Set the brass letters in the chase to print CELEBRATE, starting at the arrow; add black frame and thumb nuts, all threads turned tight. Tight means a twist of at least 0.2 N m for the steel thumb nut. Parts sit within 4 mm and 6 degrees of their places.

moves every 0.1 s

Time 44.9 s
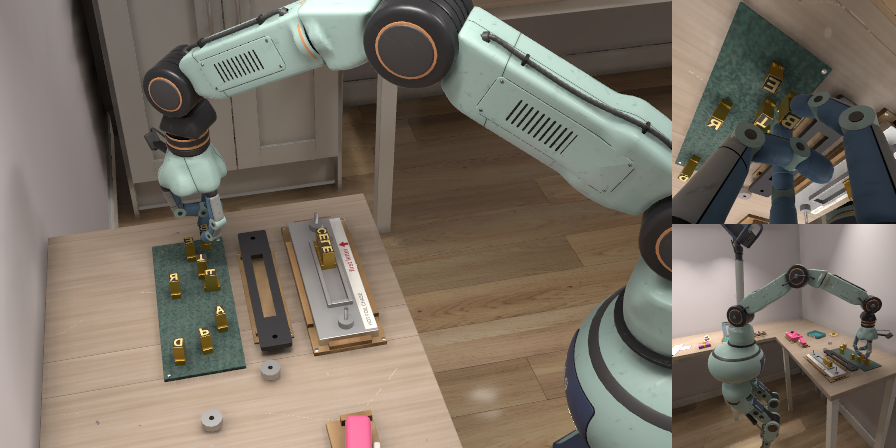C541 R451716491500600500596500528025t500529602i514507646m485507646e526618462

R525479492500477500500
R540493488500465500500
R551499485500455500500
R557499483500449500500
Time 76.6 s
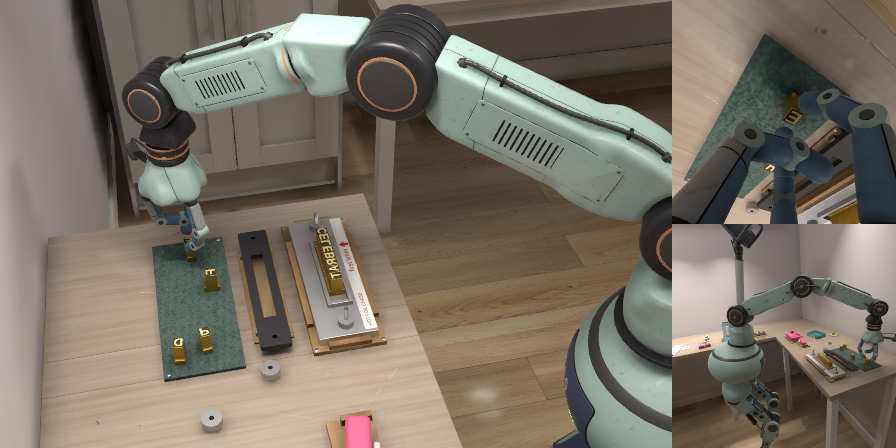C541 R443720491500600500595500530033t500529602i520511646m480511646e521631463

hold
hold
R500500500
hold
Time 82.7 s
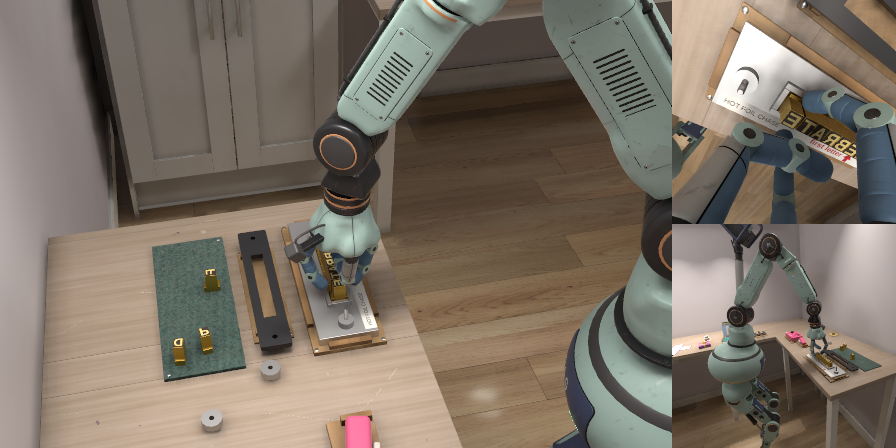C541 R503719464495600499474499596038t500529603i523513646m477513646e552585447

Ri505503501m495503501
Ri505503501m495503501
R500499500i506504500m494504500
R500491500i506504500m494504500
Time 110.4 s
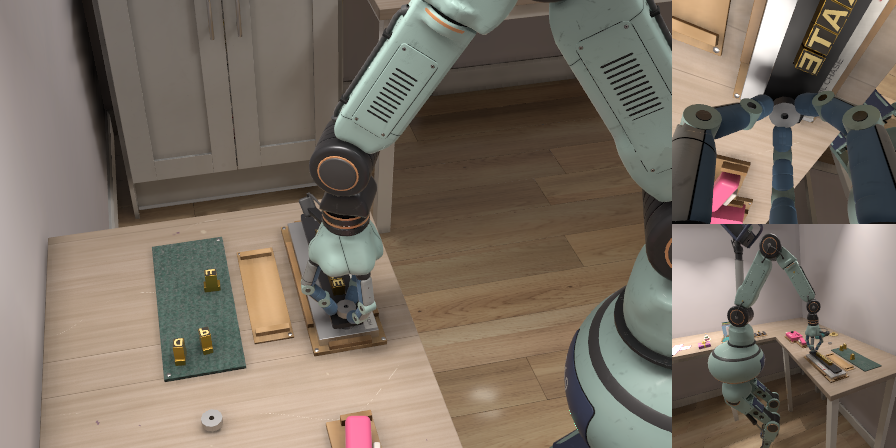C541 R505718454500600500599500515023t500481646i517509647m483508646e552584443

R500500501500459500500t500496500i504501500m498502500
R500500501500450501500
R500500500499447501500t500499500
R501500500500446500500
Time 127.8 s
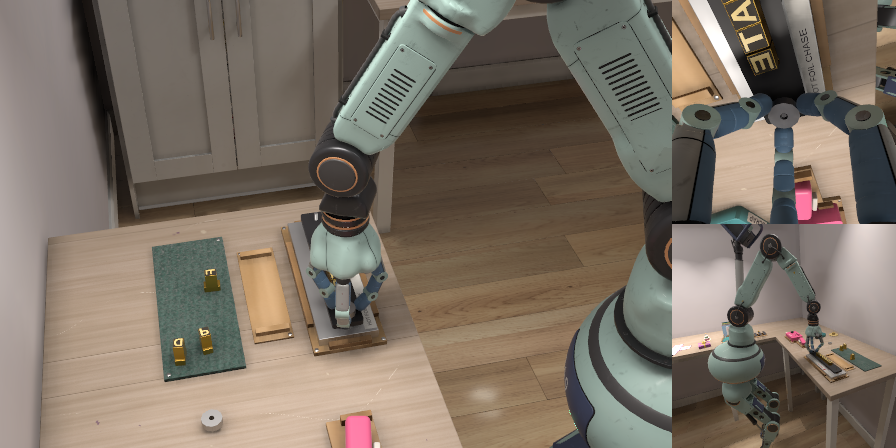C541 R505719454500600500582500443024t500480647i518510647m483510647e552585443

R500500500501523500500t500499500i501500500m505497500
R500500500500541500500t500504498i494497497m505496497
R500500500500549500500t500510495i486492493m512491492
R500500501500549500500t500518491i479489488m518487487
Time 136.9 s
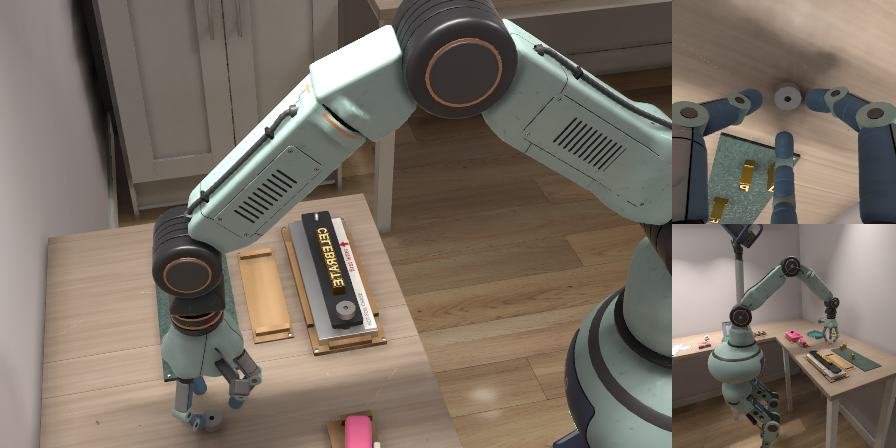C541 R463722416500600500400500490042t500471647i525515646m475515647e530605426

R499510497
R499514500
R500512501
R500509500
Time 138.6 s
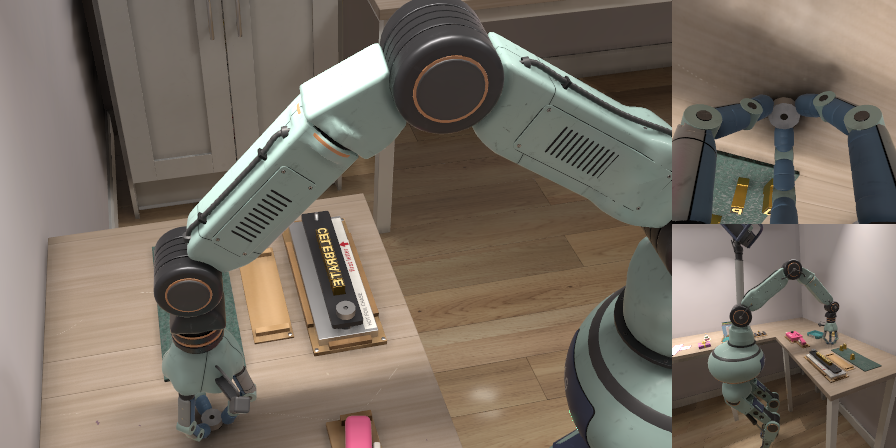C541 R463729415500600500400500490021t500482646i517510646m485509646e527609425

hold
Rt500507497i492495496
R500494500
R500484500
R501471499
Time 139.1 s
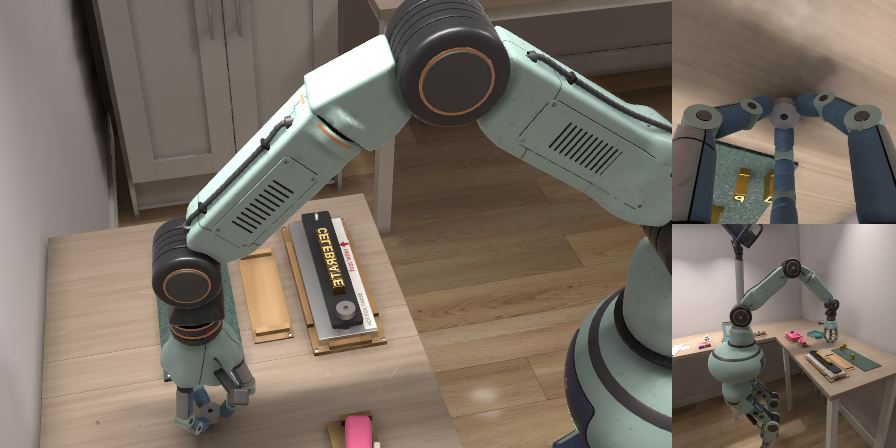C541 R463724415500600500400500490021t500482646i517510646m485509646e528607426

R501458499
R501455504500497500500m507495497
R503463511500492499500
R508477524500484499500t500509497i490493495m509494496
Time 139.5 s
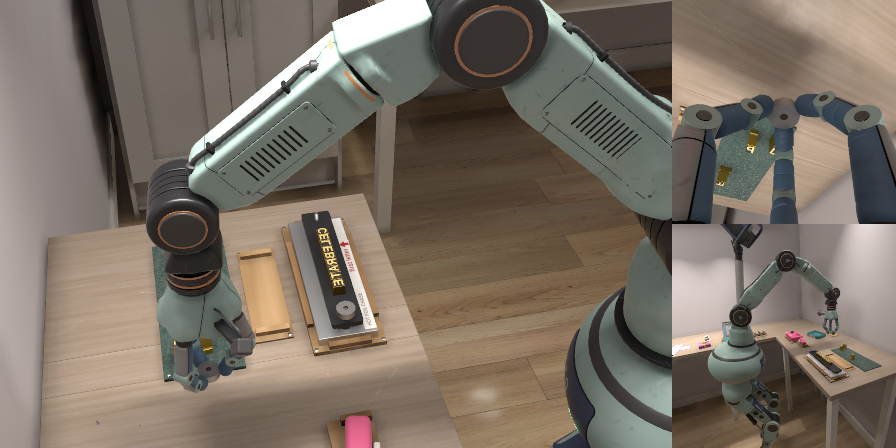C541 R464707418500600500402500481021t500482646i517510646m484509646e536598427

R513490539499474500500t500510496i489493494m511493494
R517497551499466500500i488492494m512493494
R520500558500461500500t500510495
R521500560501459500500
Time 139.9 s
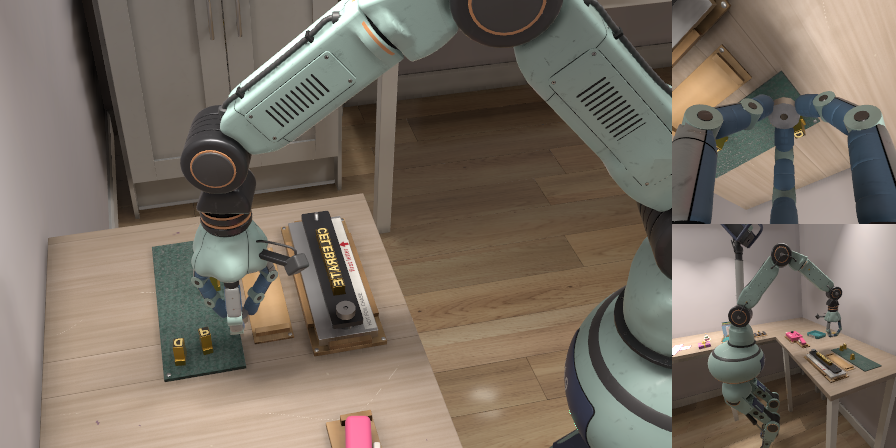C541 R472705441500600499424500434021t500482646i517510646m485509646e541592436

R521500562501457500500m511492494
R521500562500457500500
R521500561500458500500
R521500560501458501500
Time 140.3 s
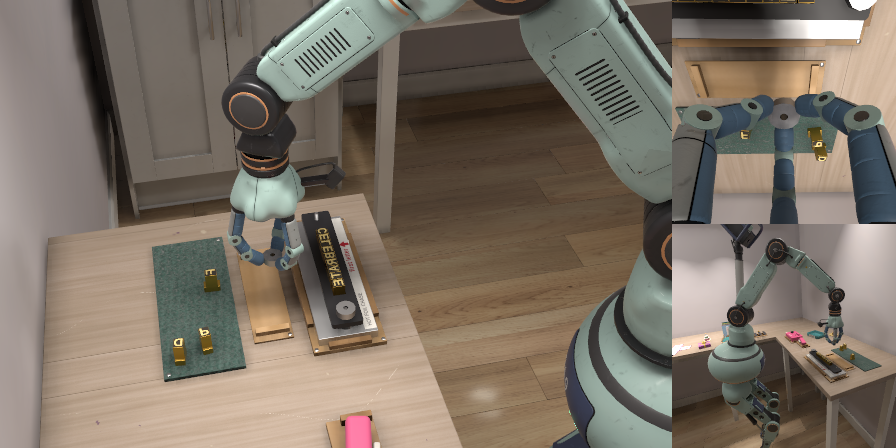C541 R481705469500600499480499402021t500482646i516510646m485509646e546590447

R521500561501458501500
R520500559501459500500
R520500560501458500500
R518507553501463500500
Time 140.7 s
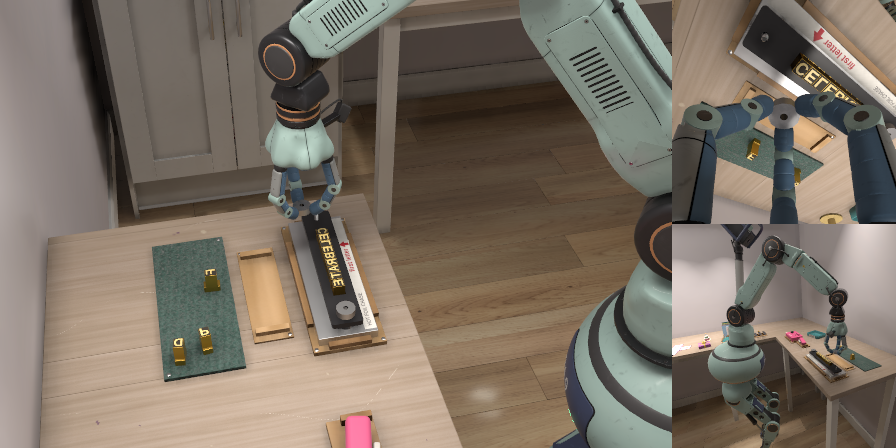C541 R490706495500600499540500408021t500482646i516510646m485509646e549590458

R514517540501472500500
R509521525501482500500
R504519512501491500500
R502513503
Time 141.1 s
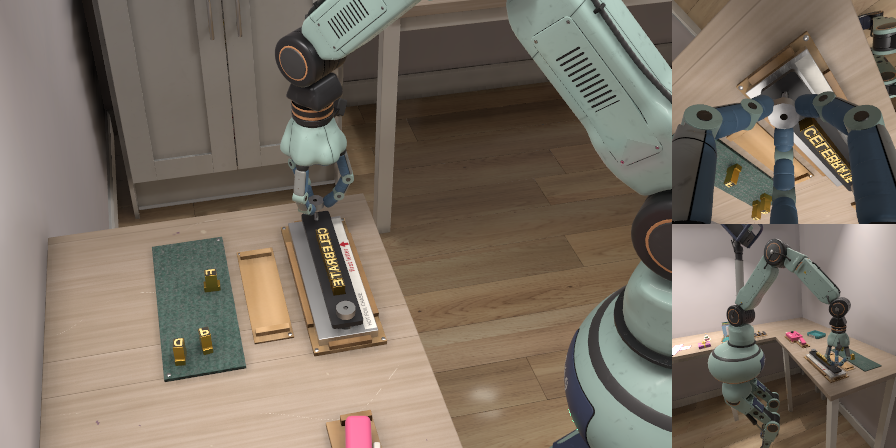C541 R494714504500600500560500420021t500482646i516510646m485509646e547595465

R500506500
hold
hold
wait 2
R501500500500496500500
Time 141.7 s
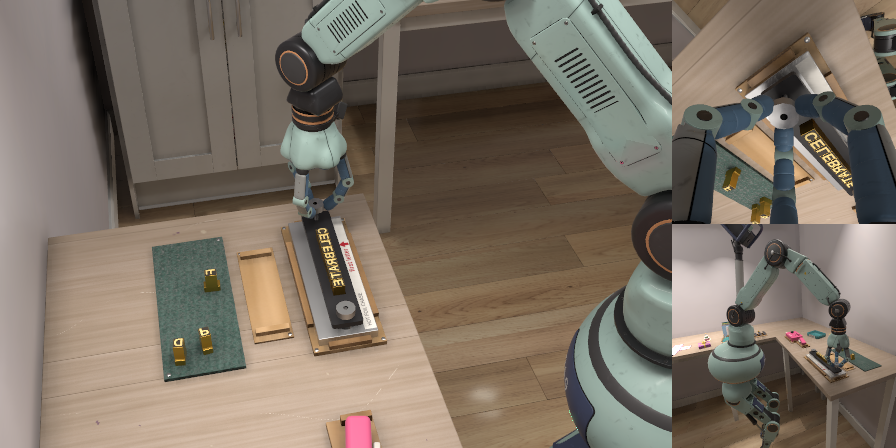C541 R493715504500600500560500420021t500482646i516510646m485509646e546596466

R501500501500493500500
R501502501
R501504500500499500500
R500506500
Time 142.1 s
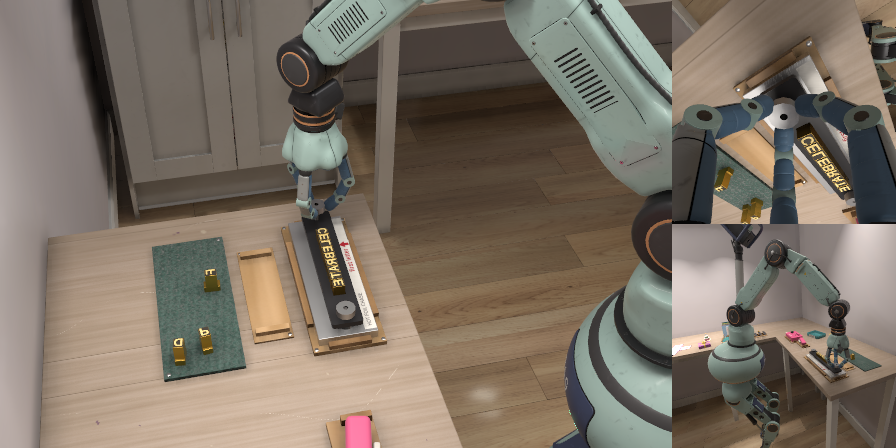C541 R494716505500600500565500424021t500482646i516510646m485509646e546596466

R500506500
R500505500
R500504500
R500503500
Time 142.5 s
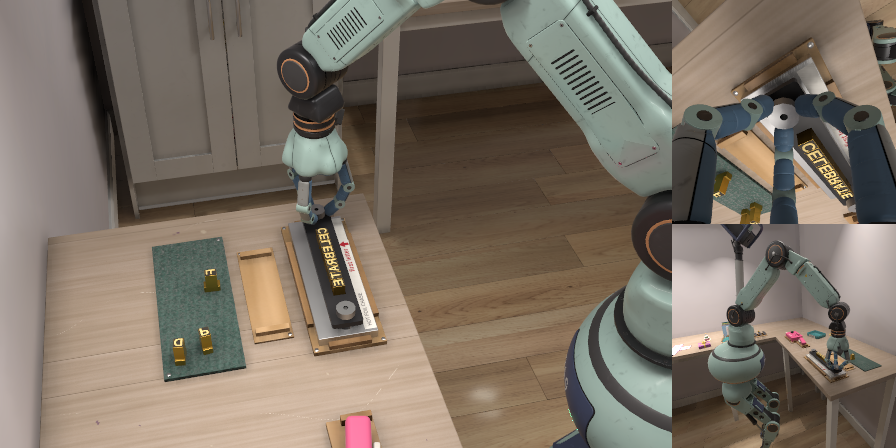C541 R494718504500600500565500424021t500482646i516510646m484509646e545597467

hold
hold
R500501500500515500500t500515493i483488490m516488490
R500501500500531500500t500516492i482487488m518487489
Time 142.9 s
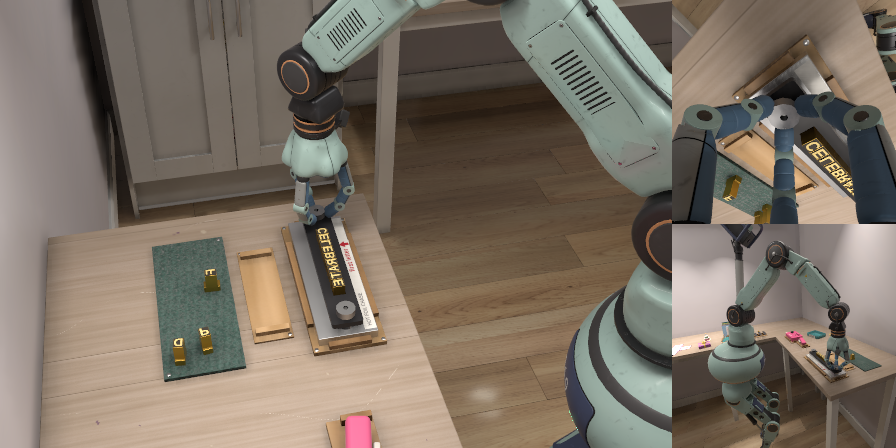C541 R494718504500600500552500415020t500482646i516509646m485509646e545597467

R500501501500542500500
R500501501500550500500
R500501501500554500500
R500501501500555500500
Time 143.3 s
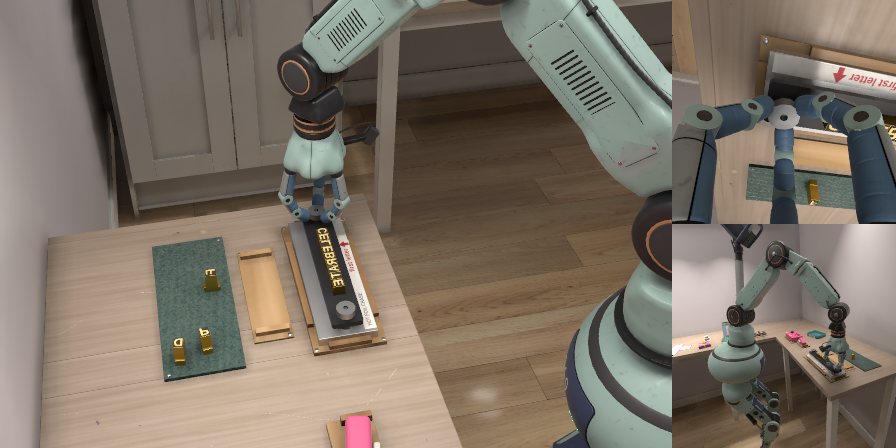C541 R494718504500600501480500402020t500482646i516509645m485509646e545597467

R500501501500554499500
R500501501499554499500
R500501501499553500500
R500501501500554500500
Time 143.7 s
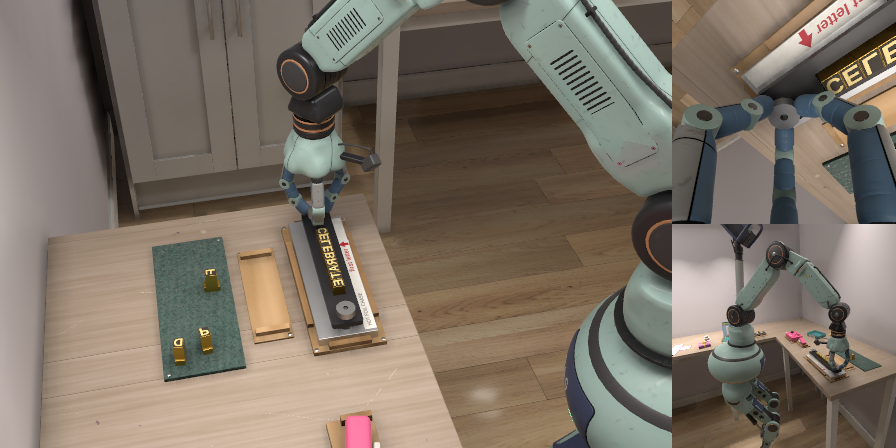C541 R494718505500600500414500449020t500482646i516509645m485509646e545597467

R500501501500553500500
R500501501500554500500
R500501501500554499500
R500501501500554500500i481488489m515486490
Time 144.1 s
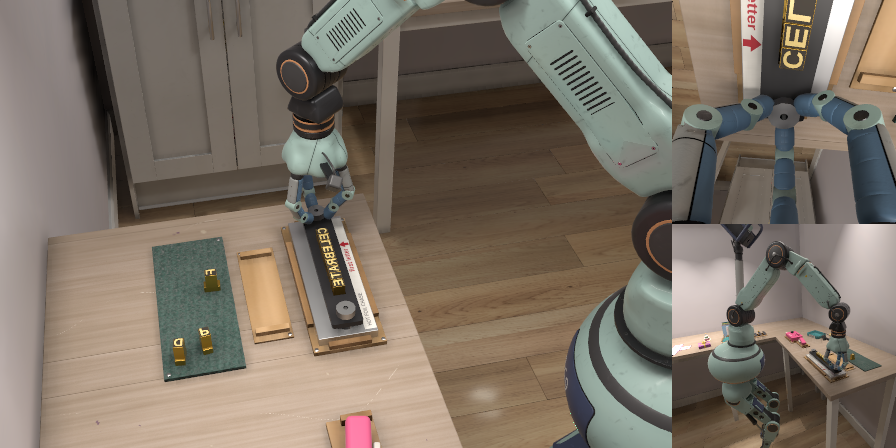C541 R494718505500600500404500528020t500482646i517508645m486509646e545597467

R500501500500554500500
R500501500500554500500
R500501500500554500500
R501501500500554500500
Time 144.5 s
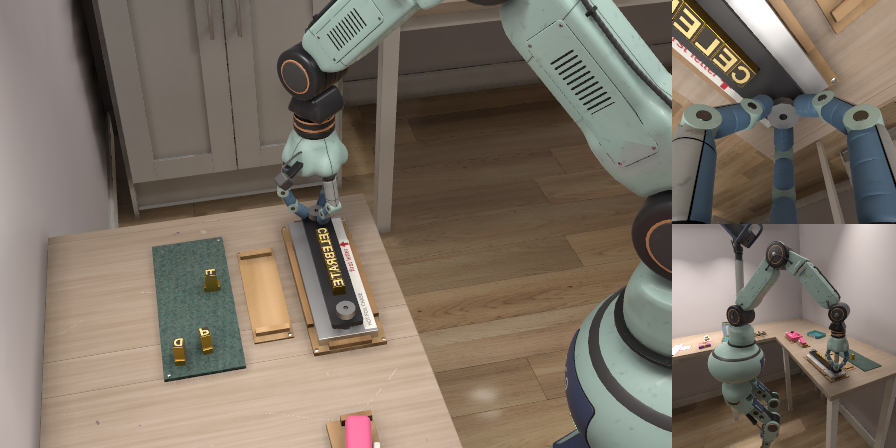C541 R494718505500600500455500589020t500482646i516508645m485508646e545597467

R501501500500554500500
R500501500500554500500
R500501500500553500500
R500501500500554500500
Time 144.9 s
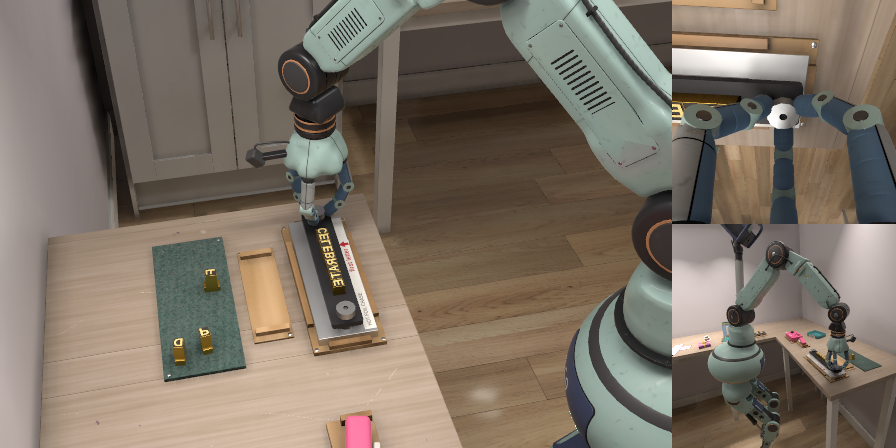C541 R494718505500600500534500594020t500482646i516508645m485508646e545597467

R500501500500555500500
R500501500500554500500
R500501500500554500500
R500501500500554500500
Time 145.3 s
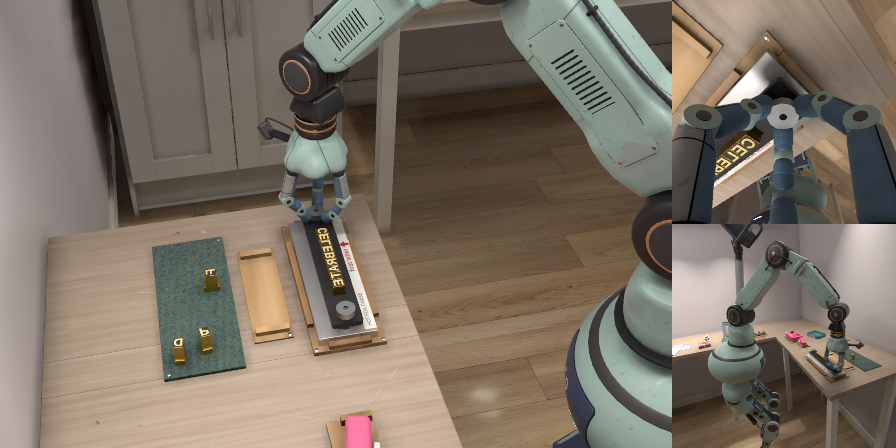C541 R494719504500600500588500548020t500482646i516508645m485508646e545597467

R499501500500554500500
R499501500500553499500
R499501501500545499500
R499501501500535500500
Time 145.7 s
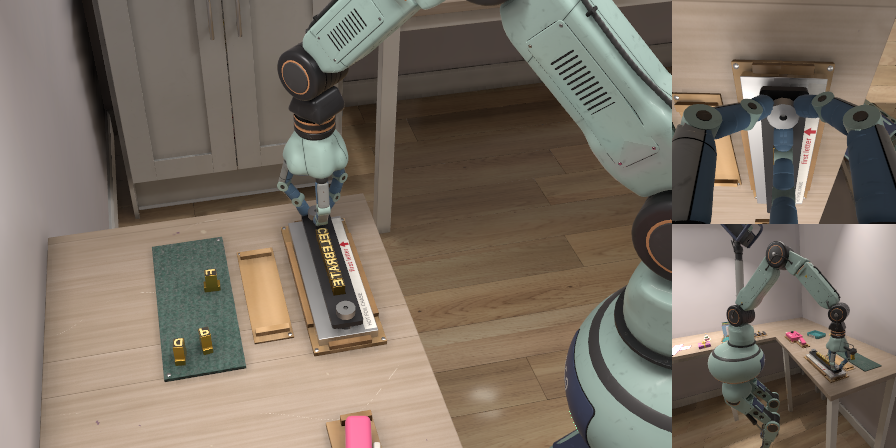C541 R494719504500600500596500474020t500482646i516509645m485508646e545597467

R500501501500520500500
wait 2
R500500500500500500500
Rt500517491i483488489m516486489
hold
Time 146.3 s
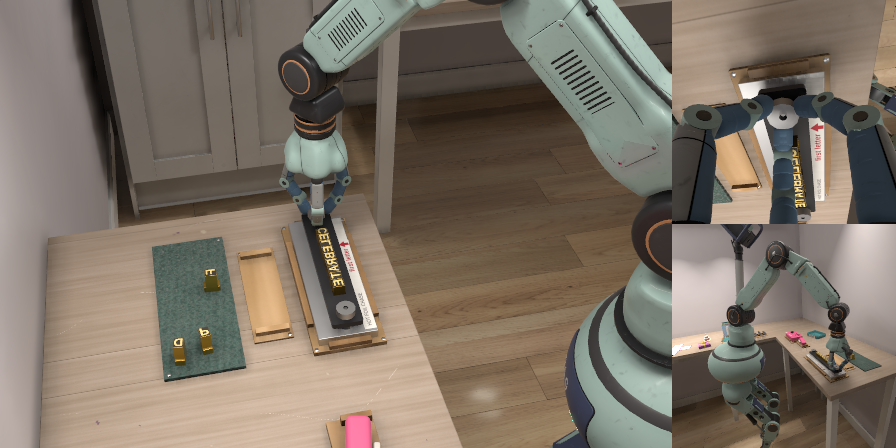C541 R494719504500600500590500456020t500482646i515509645m484508646e545597467

hold
R500501501500498500500t500515493i486489491m514488491
R500502501500494500500t500506498i494495497m506495497
R500501501500484500500t500499500i501500500m500501500
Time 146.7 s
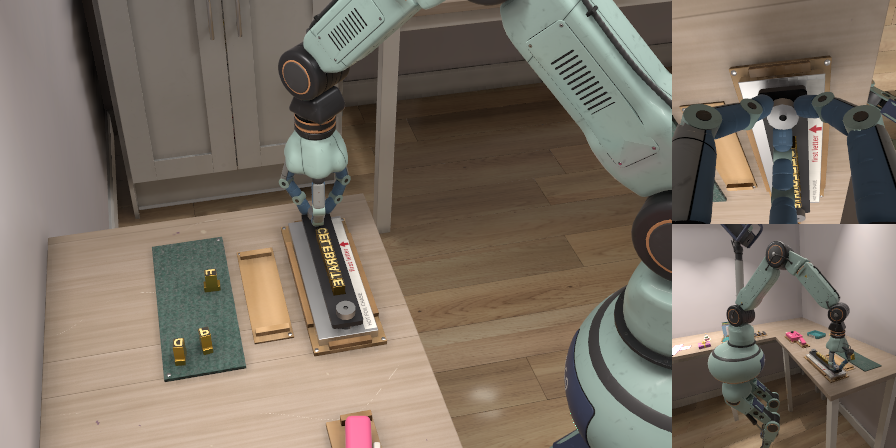C541 R494719504500600500592500460020t500481646i516509645m484508646e545597467

R499501501500472500500t500497500i502501500m498502500
R499501500500458500500t500497500i503501500m498502500
R500501500500447500500
R500500500500442501500
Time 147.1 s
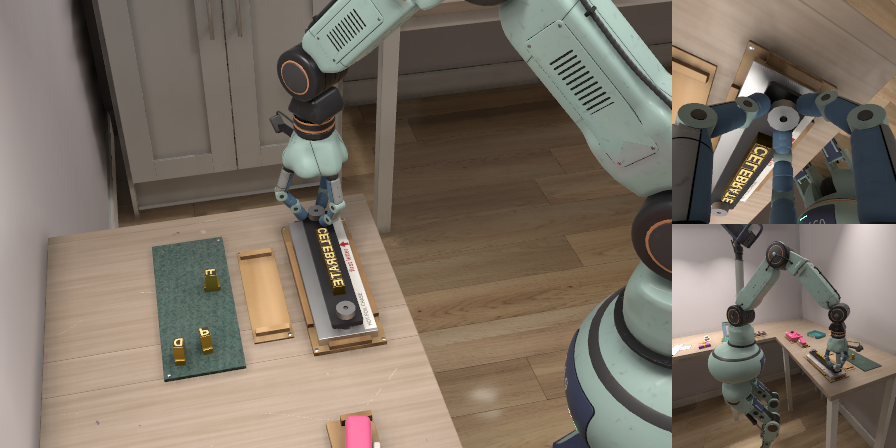C541 R494719505500600500595500530027t500478646i518511645m481510647e545597467

R500500500500442501500
R500500500500442500500m499501500
R500500500500443500500t500499500i501501501m499502500
R500499500500442501500
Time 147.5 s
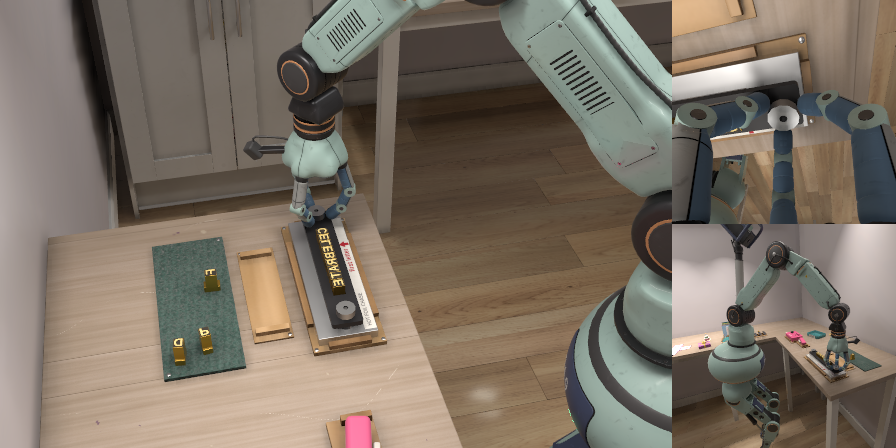C541 R494719505500600500537500593029t500478646i519511646m480511646e545597467

R500499500500442501500t500498500i502501501
R500500500500442500500m499501500
R500500500500442500500
R500500500500441500500
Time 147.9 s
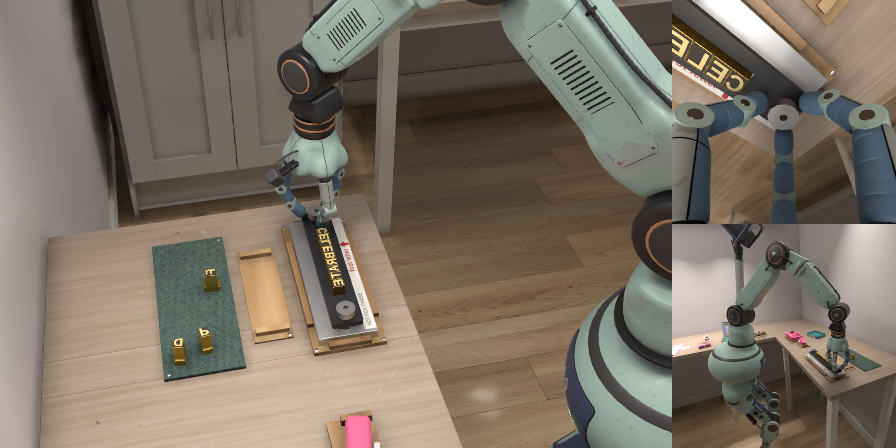C541 R494719504500600500461500592031t500476646i520512646m479512647e545597467

R500500500500442500500
R500500500500441500500
R500499500500441500500
R500499500500441500500
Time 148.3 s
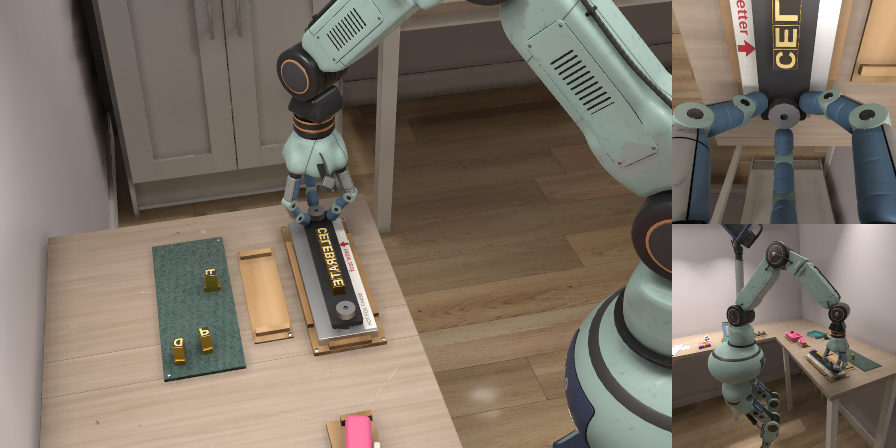C541 R494718505500600500401500517032t500476646i520512647m479512647e545597467

R500500500500441501500
R500500500500442501500
R500499500500442500500
R500499500500443500500
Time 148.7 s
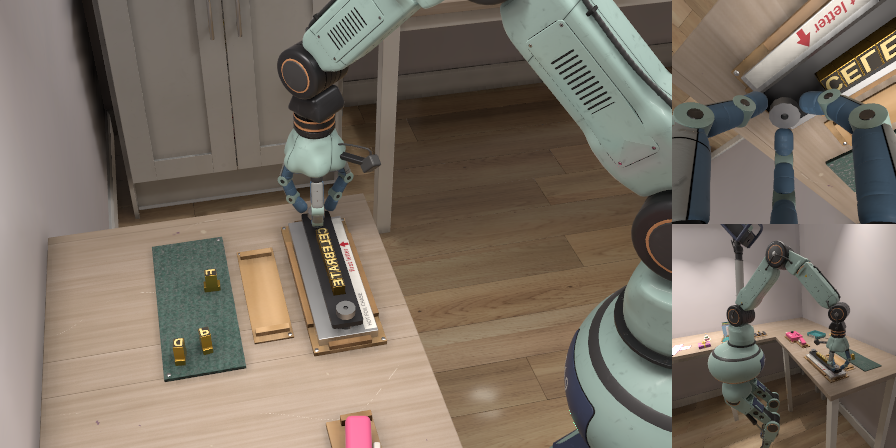C541 R494718505500600500424500435032t500476646i520512647m479512647e545597467

R500500500500441500500
R500500500500441500500
R500500500500441500500
R500500500500442501500
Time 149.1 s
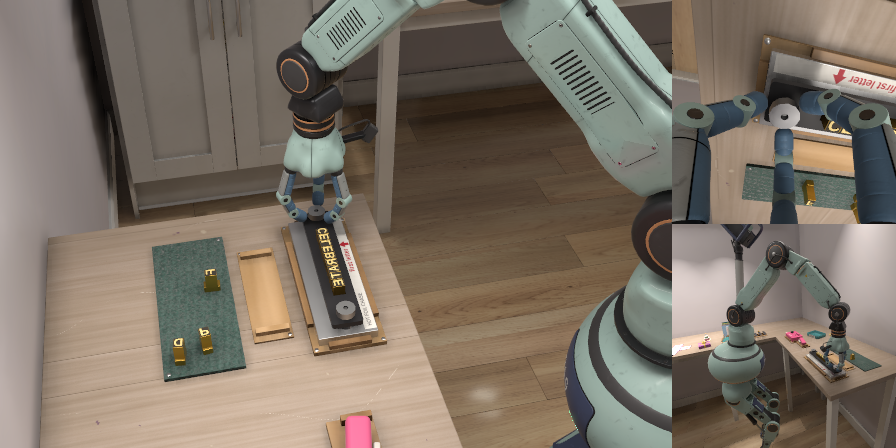C541 R494718505500600500504500400032t500476646i520512647m479512647e545597467

R500500500500444501500
R500500500500453500500
R500500500500463500500
R500500500500480500500
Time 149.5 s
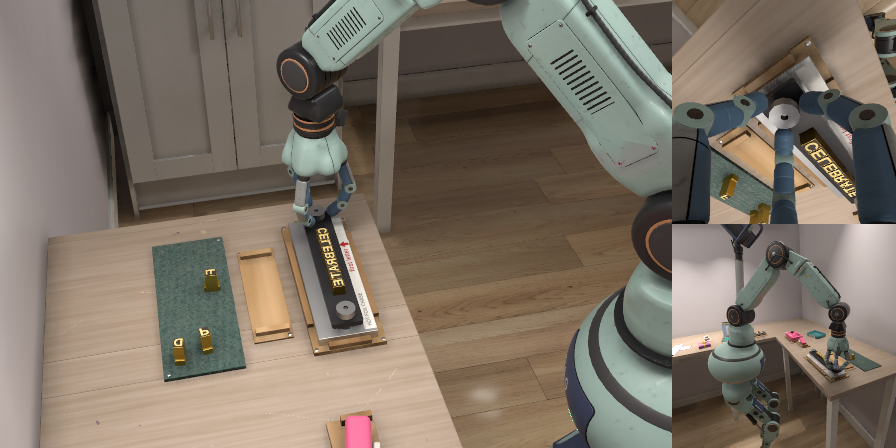C541 R494718505500600500563500422032t500476646i520512647m479512647e545597467

hold
hold
Rt500504500i496498500m504498500
R500500500500501500500
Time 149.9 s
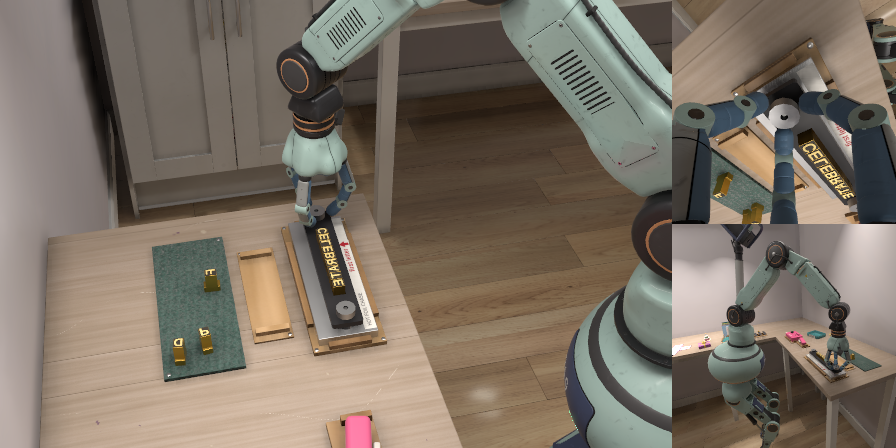C541 R494718505500600500564500423029t500478646i519511647m480511647e545597467

R500500500500503500500t500504500i496498500m504498500
R500500500500506500500t500504500i496497500m504497500
R500500500500516500500t500504500i499500500m504497500
R500500500500530500500t500501500i498499499m502499499
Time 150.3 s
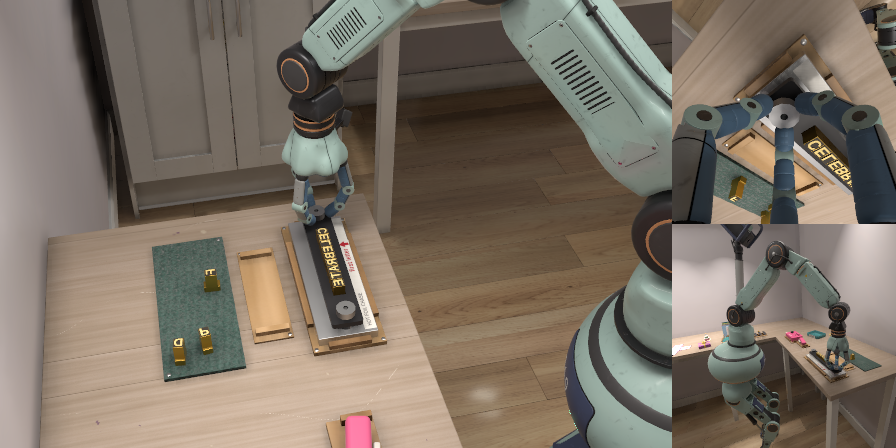C541 R494718505500600500554500416023t500481647i517509647m483510647e545597467

R500500500500544500500t500506497i489495495m509494495
R500500500500553500500t500512494i482491490m516490490
R500500500500557499500i482492490
R500500500500558499500t500513493i480492489m517489489
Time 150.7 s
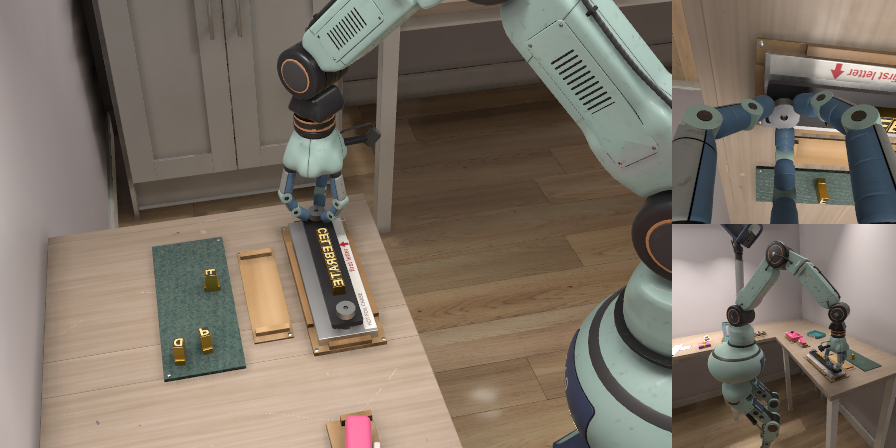C541 R494718504500600500471500404020t500482646i516508646m485510646e545597467

R499499500500558500500t500514493i479491488m519487488
R499499501500558500500i478491487m520487487
R500499501500558500500
R499499501500558499500t500514493
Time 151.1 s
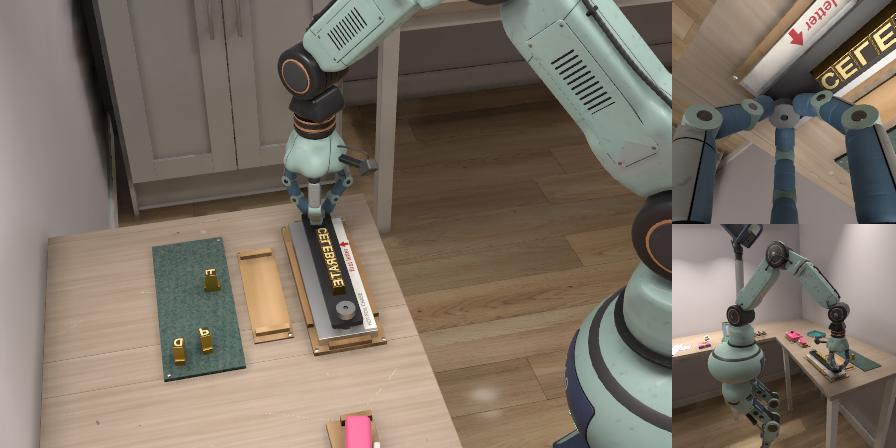C541 R494718504500600500408500462020t500483646i516508646m485510646e545597467

R499499501500558499500
R500499501500558500500
R500499501500559500500
R500499501500559500500i477492488m519487488
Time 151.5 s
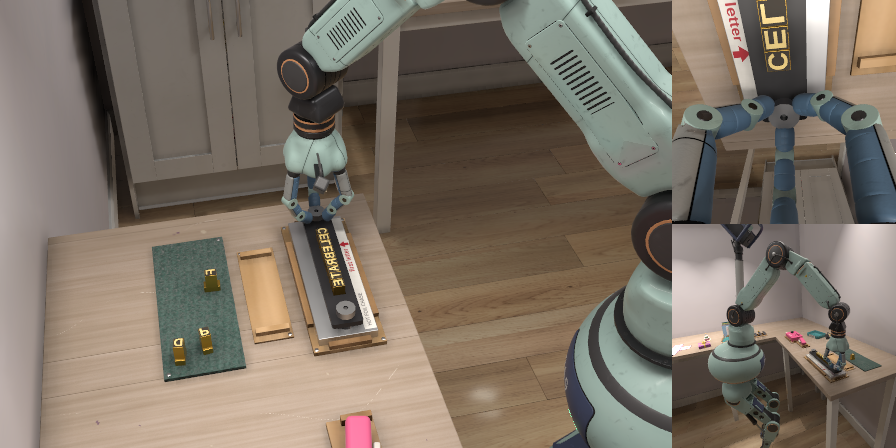C541 R494718504500600499412500548020t500482646i516507646m485510646e545597467

R500499501500557500500
R500499501500559500500
R500499501500558499500
R500499501500558499500
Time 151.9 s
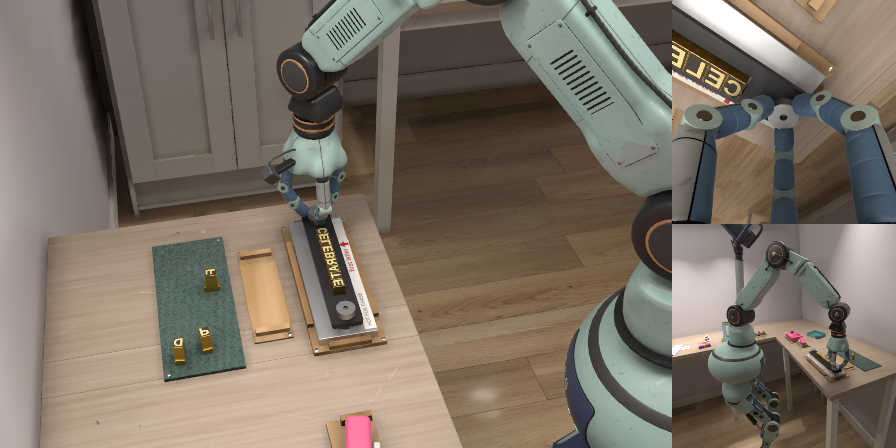C541 R494718504500600500470500595019t500482646i516507646m484509646e545597467

R501499501500558500500i477493488
R501499501500557500500
R501499500500559500500
R501499500500558499500
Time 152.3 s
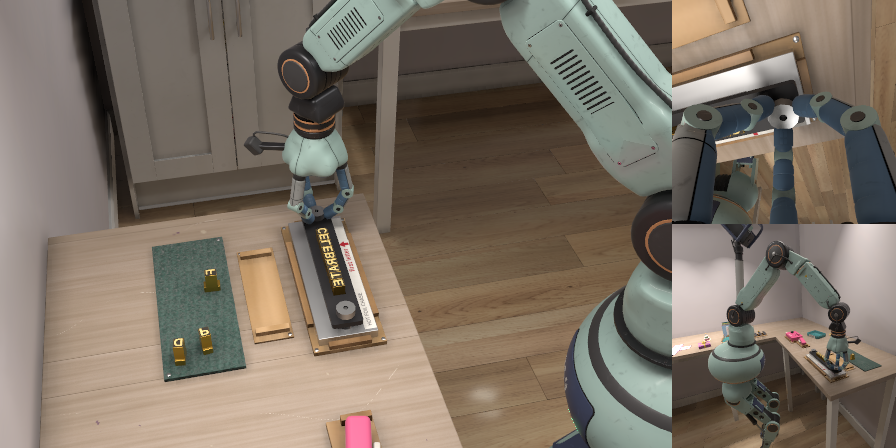C541 R494718505500600500564500577019t500482646i515508646m484509646e545597467

R501499500500558499500
R501499500500558500500
R501499500500558500500
R500499500500556499500
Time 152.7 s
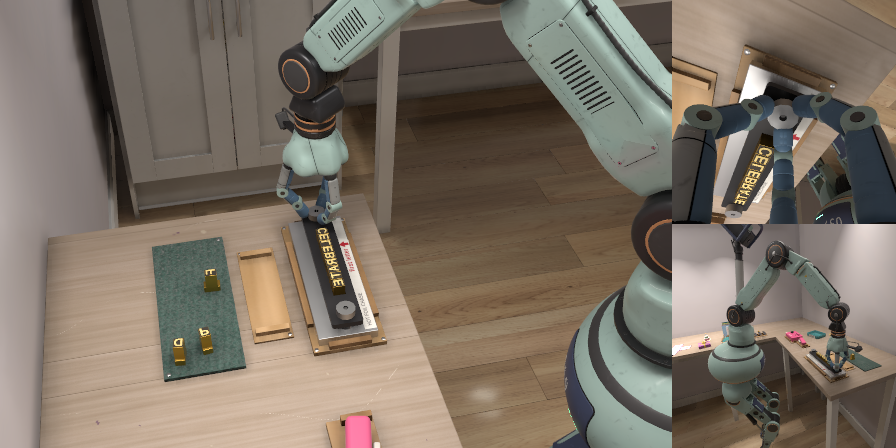C541 R494718505500600500600500509019t500482646i515508646m484509646e545597467

R500499500500546499500
R500499499500536500500
R500499499500520500500t500512494i482494490m518490490
Rt500511495i484496492m516491491
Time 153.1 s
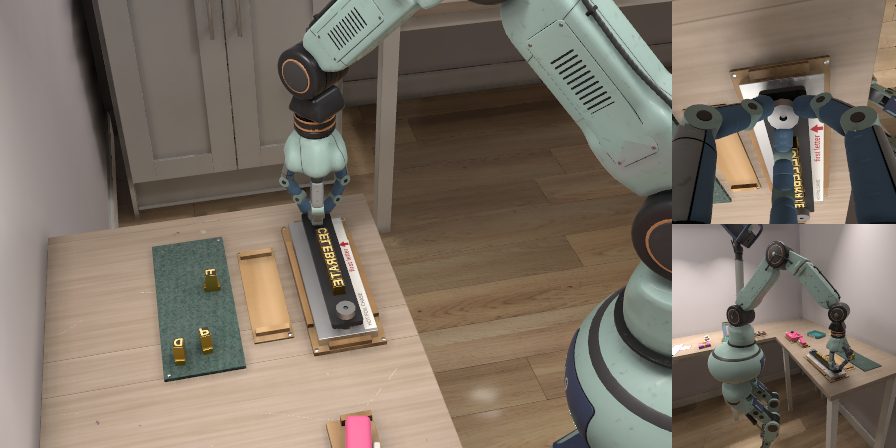C541 R494718505500600500590500457020t500482646i515509646m483509646e545597467

R500499500500501500500t500510496i485496493m515492492
Rt500511495i483495492m516491491
Rt500509496i486496493m514492493
R500500499500498500500t500503499i495498498m505497498
R500500499500494500500t500499500i501500500m499500500
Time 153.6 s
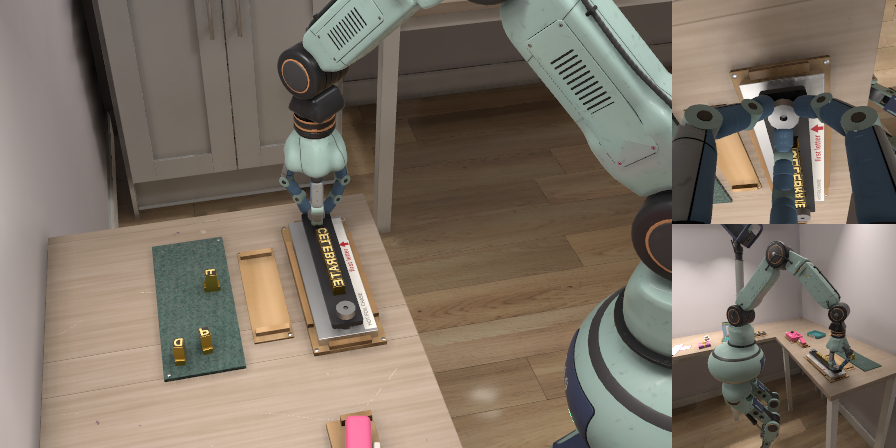C541 R494718505500600500590500457021t500482646i515509646m483509646e545597467

R500499500500484500500t500497500i503501500m497502500
R500500500500473500500t500496500i503502500m497502500
R500500500500459500500
R500500500500447501500
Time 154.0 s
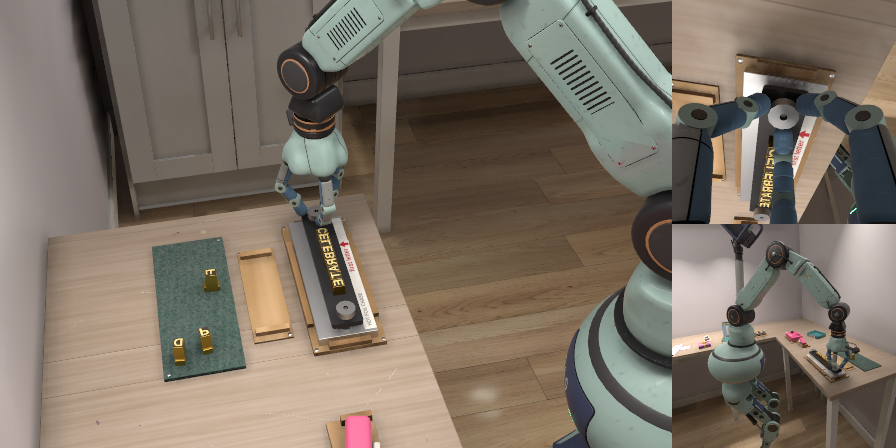C541 R494718505500600500600500497028t500478646i518511646m480511647e545597467

R500500500500442501500i502501500
R500500500500443500500t500499500i502501500m500501500
R500500500500443500500
R500500500500441500500
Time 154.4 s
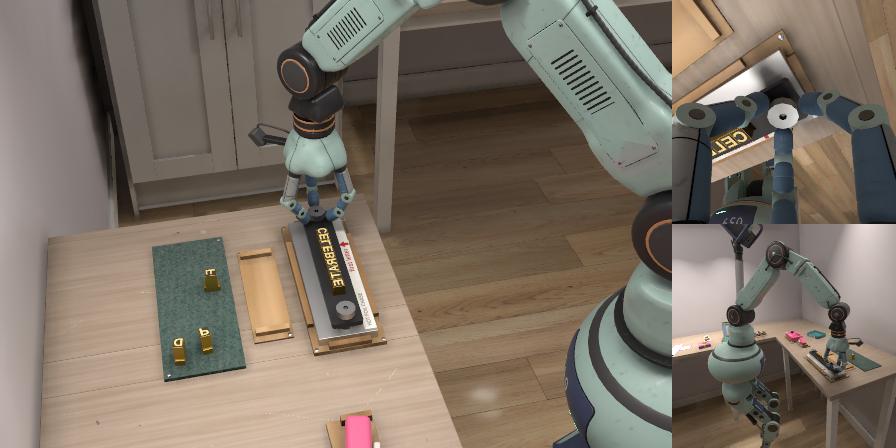C541 R494718505500600500566500575030t500477646i520512646m480511647e545597467

R500500500500441501500i501500500
R500500500500441501500
R500500500500442500500
R500500500500441500500
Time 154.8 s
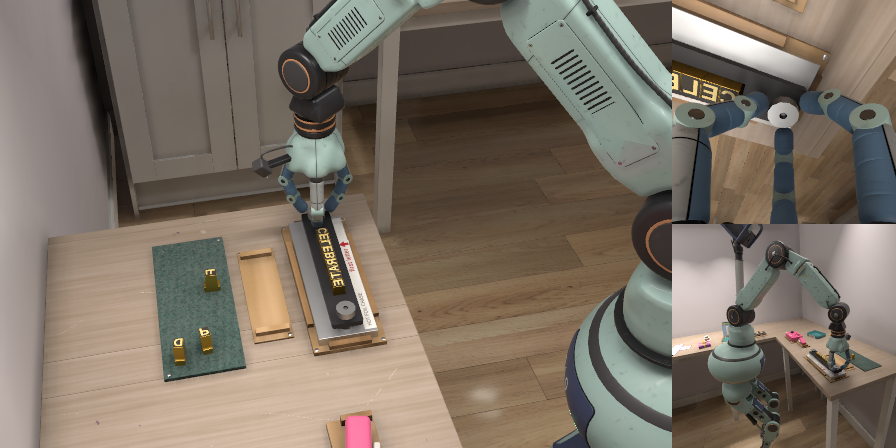C541 R494718505500600500482500598031t500477646i521512647m480512647e545597467

R500500500500442500500
R500500500500443500500
R500500500500442500500
R500500500500442500500
